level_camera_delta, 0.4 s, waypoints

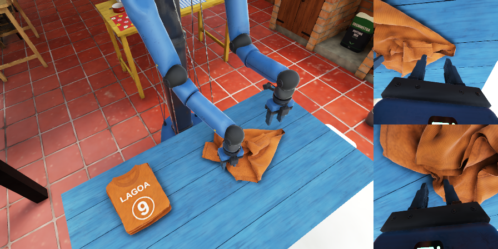R 124 863 440, -1 100 0, 97 1 26, 40. L 333 753 592, 2 100 -2, 96 -1 27, 44. Base. Camera 1676, -6 79 61, 100 7 0

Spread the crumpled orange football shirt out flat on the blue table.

R500514500 L478511459503507502498 B500500500
